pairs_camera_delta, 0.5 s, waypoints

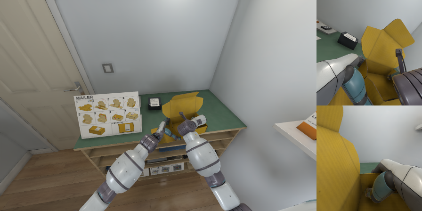R 310 115 859, 15 13 98, 95 -29 -11, 7, tips 23 45 152, 30 72 154, 6 72 154. L 126 172 777, 89 19 42, 23 62 -75, 119, tips 23 25 144, 31 -144 142, 6 -141 148. Base. Camera 1529, 0 -78 -62

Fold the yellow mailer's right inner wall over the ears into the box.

R: position x=+5 y=+1 z=-16 rotation rx=+0.4 ry=-10.9 rz=+3.9 grip=-7 thumb thumb_x=-1 thumb_y=+2 thumb_z=-1 index index_x=+0 index_y=-6 index_z=-2 middle middle_x=+0 middle_y=-3 middle_z=-1 | L: position x=+1 y=+0 z=+1 rotation rx=-0.5 ry=+0.5 rz=+0.4 thumb thumb_x=-3 thumb_y=-16 thumb_z=+5 index index_x=-1 index_y=+7 index_z=+3 middle middle_x=-1 middle_y=+10 middle_z=+2 | base forward=+0 left=+0 turn_left=+0.0
